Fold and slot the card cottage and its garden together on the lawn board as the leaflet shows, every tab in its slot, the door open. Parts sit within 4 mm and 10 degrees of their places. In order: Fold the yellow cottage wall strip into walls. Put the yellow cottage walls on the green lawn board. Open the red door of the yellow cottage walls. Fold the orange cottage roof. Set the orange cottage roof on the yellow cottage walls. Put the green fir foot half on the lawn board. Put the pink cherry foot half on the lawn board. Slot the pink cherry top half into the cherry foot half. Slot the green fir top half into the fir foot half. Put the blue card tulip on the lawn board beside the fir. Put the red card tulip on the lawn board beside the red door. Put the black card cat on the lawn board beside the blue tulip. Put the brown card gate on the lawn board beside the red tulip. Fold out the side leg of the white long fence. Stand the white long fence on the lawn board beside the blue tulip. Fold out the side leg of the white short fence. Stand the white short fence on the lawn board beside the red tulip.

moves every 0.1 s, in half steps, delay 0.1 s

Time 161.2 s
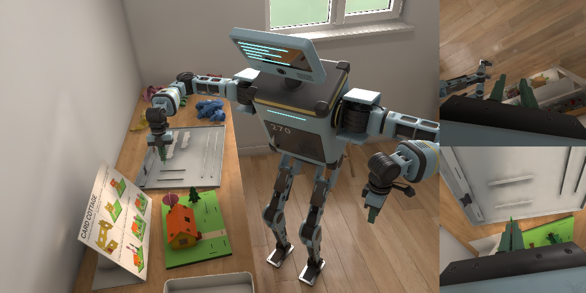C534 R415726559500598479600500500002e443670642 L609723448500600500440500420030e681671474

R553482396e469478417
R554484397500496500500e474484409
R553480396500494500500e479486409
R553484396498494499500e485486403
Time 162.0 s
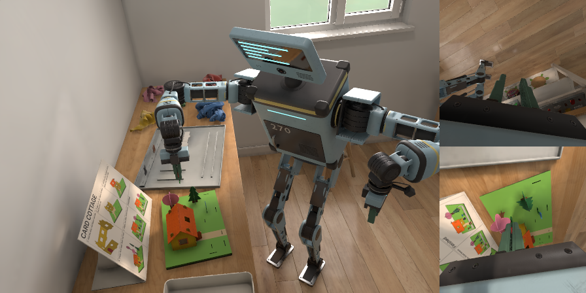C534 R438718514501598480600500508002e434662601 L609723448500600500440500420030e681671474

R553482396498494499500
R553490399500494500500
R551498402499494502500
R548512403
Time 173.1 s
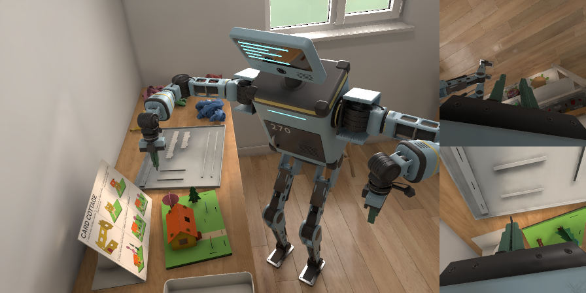C534 R408727552499598480600500499002e439669635 L609723448500600500440500420030e681671474

R574474414500492500500
R574474412500492500500
R574474412500492500500
R573474413500492500500e489480423
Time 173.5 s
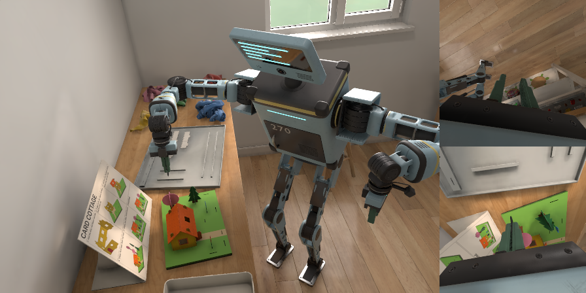C534 R424721533501598480600500505002e435666622 L609723448500600500440500420030e681671474

R573474413498492499500e493476416
R573476413498492499500
R572480415500492500500
R569490418500494500500
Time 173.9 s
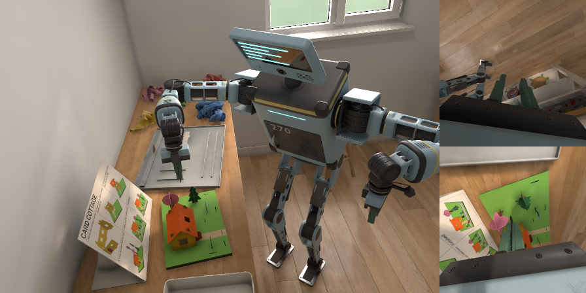C534 R442715511502598480599500512002e434661599 L609723448500600500440500420030e681671474

R566514423500494500500
R558540430498494499500e513508421
R552562438498494499500
R543574449497496501500
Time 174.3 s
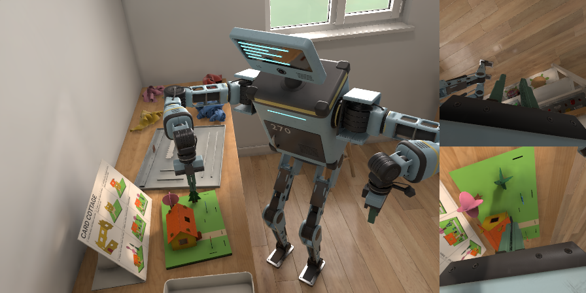C534 R455723496503598480599500516002e437662581 L609723448500600500440500420030e681671474

R533576462499496502500
R519572477
R507568488
R502556497498500499500
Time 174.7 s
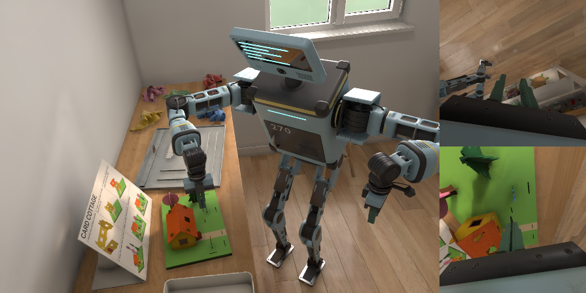C534 R460739490503598480598501518002e439670573 L609723448500600500440500420030e681671474

R500540500
R500522500
hold
R500500500
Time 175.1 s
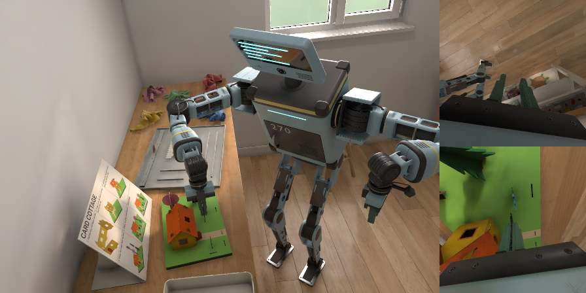C534 R460745489504598479598500518002e439673573 L609723448500600500440500420030e681671474

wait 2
R500502500
R498506499
R498512499
R500514500e501500498
R500514500
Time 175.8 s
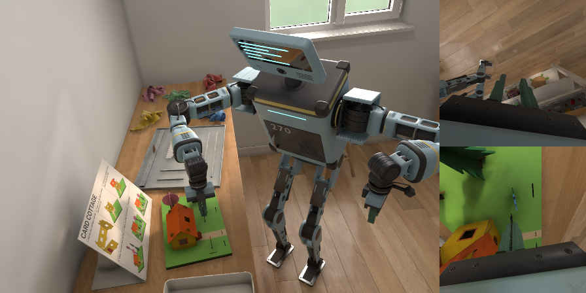C534 R460746489503598479598500518002e440674573 L609723448500600500440500420030e681671474

R498512499
R500514500
R500512500
R500510500
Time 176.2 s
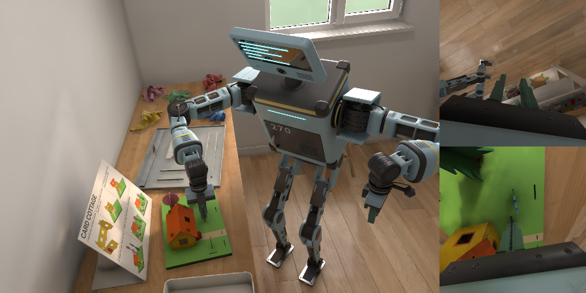C534 R460749489503598479598500518002e440674572 L609723448500600500440500420030e681671474

R500506500
hold
R500502500
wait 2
R500502500501500498514
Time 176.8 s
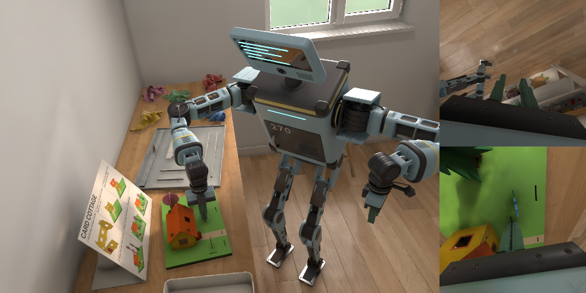C534 R460750489503598479598500518002e440675572 L609723448500600500440500420030e681671474

R500502500501500498512
R500500500500500500500
hold
R500482500
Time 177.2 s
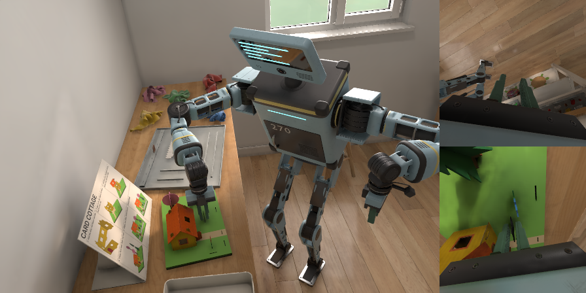C534 R460750489504598480598500518014e440675572 L609723448500600500440500420030e681671474

R500452500
R496422507500500500516
R491404518
R484402537500502500500e486448545
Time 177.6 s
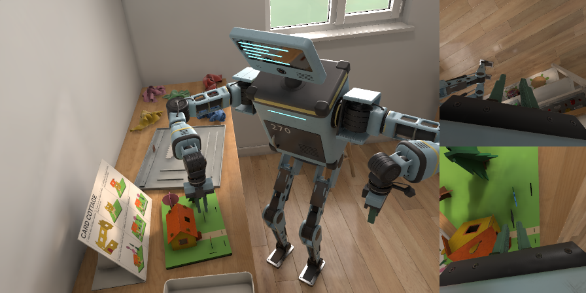C534 R459738490504598480598500518024e439671574 L609723448500600500440500420030e681671474

R474410561500504500500
R467426580502504501500
R461442589502504501500
R458464594501506498500
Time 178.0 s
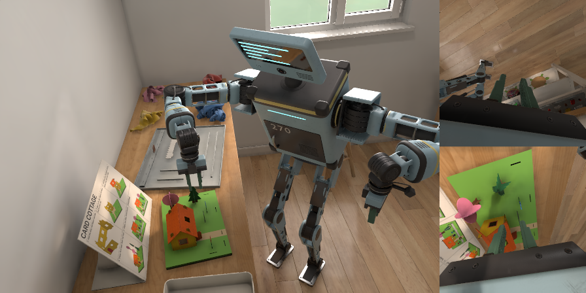C534 R452718507502598479599501515030e435661593 L609723448500600500440500420030e681671474

R457486600501506498500
R455504604501506498500
R452516607500506500500e510514610
R451524609502506501500e518514615
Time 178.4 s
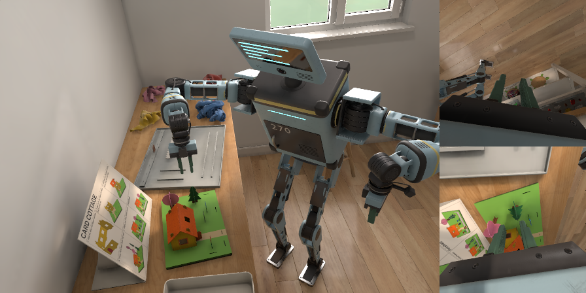C534 R444717527502598479599500510030e434663611 L609723448500600500440500420030e681671474

R453524610500506500500
R453522610500506500500
R451524609503506499500
R452524607503506499500
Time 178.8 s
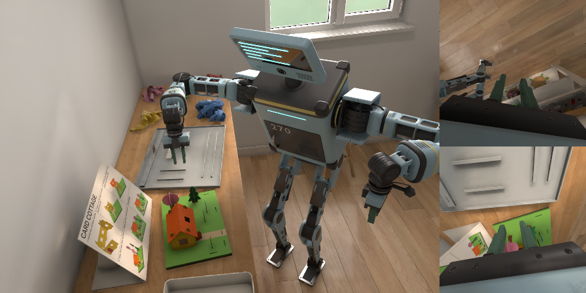C534 R432723554501598479600500505030e442669641 L609723448500600500440500420030e681671474

R452524607500506500500
R451522609500506500500
R453524610500506500500
R453524610502506501500
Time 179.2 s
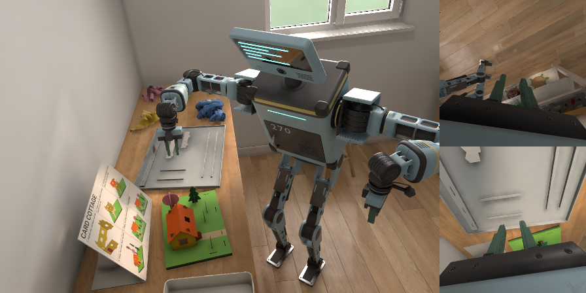C534 R423727575500598479600500501030e451672655 L609723448500600500440500420030e681671474

R451522609502506501500e551518550 Le500498500
R452522607500506500500e546518543
R452524607500506500500e542512535
R454524605502506501500e534506528
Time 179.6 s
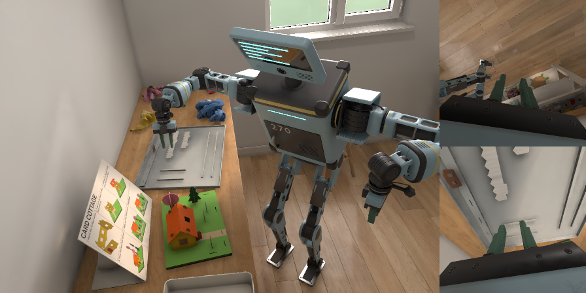C534 R413733599499598479600500497030e462675667 L609723448500600500440500420030e681671474

R456520597502506501500e527504521
R464518581500506500500e517504515
R476512558e513508506
R486506534e507504504
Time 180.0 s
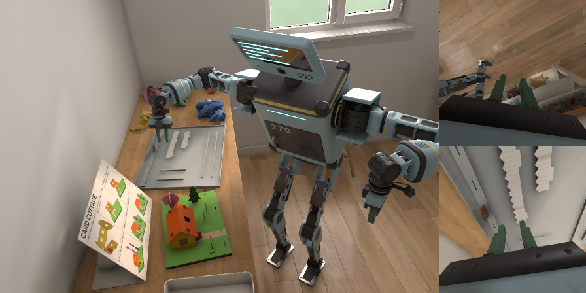C534 R404737619499598479600500493030e469676672 L609723448500600500440500420030e681671474

R494502513
hold
hold
hold
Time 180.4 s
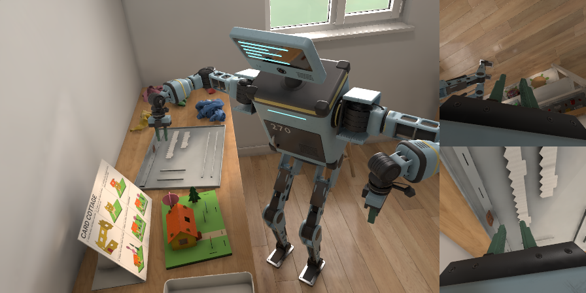C534 R403737621498598479600500493030e469677672 L609723448500600500440500420030e681670474

hold
R471504501
R441510504
R432518503501502498500
R440526503
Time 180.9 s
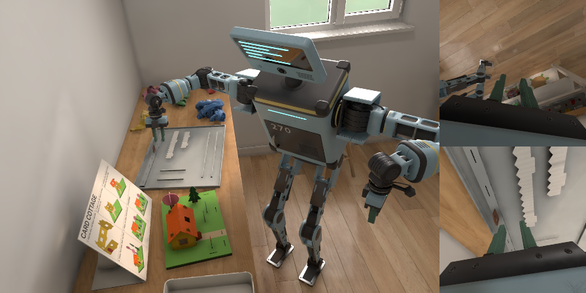C534 R395739622499598479600500493030e462675667 L609723448500600500440500420030e681670474

R461538502
R485550502
R496548502501500503500
R499538502e494506494
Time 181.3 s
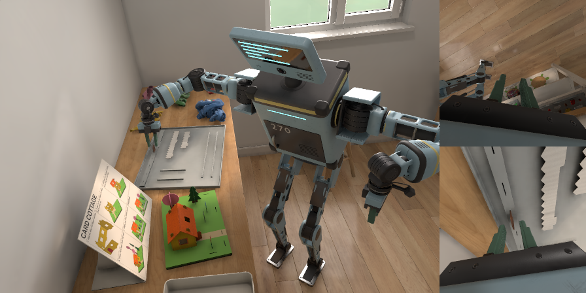C534 R388748622499598479600499492030e457674662 L609723448500600500440500420030e681670474

R500522500e499508497
hold
hold
hold
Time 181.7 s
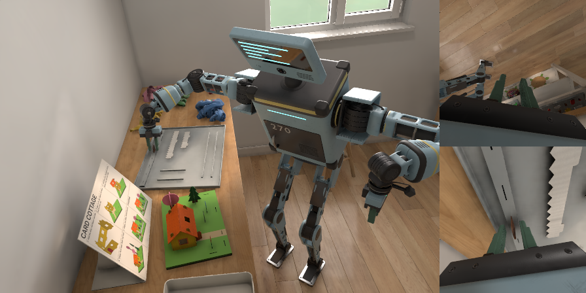C534 R388752622498598479600500492030e457675662 L609723448500600500440500420030e681670474

R500500500500500500470
hold
hold
hold
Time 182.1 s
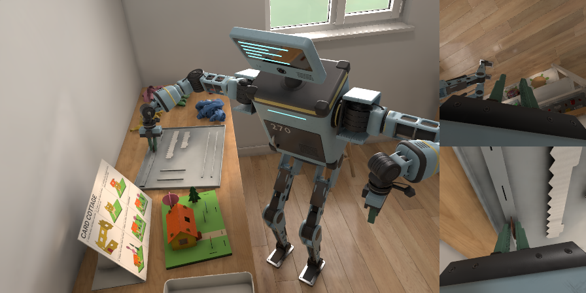C534 R388752622498598480600500492005e457675662 L609723448500600500440500420030e681670474

hold
R500496500
R500492500
R500490500500496500500
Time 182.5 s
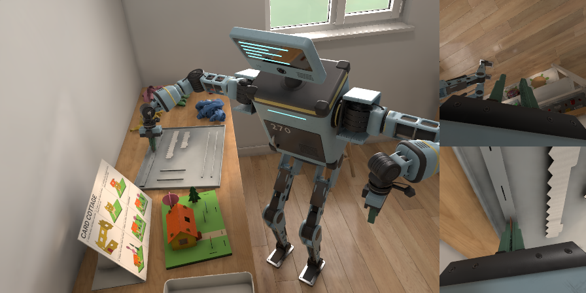C534 R388751622498598479600500492002e457675662 L609723448500600500440500420030e681670474

R500494500
R500496500
R500498500500504500500
R500498500500508500500
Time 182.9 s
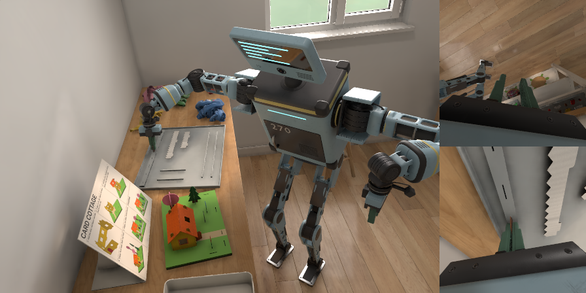C534 R388750622498598479600500492002e457675662 L609723448500600500440500420030e681670474

R500498500500506500500
R500494500500500500500
R500490500500496500500
R500482500
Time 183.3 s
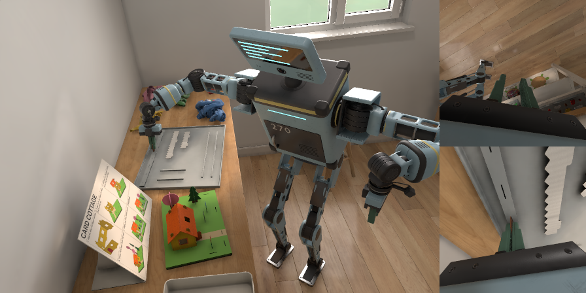C534 R388749622498598480600500491002e457675662 L609723448500600500440500420030e681670474

R500476500
R500484500
hold
hold
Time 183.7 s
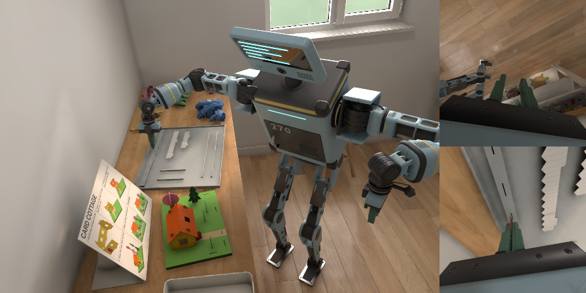C534 R388745622498598479600500492002e458675663 L609723448500600500440500420030e681670474

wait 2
R514472497
R531448491
R549448470500498500500
R560462441e518504516
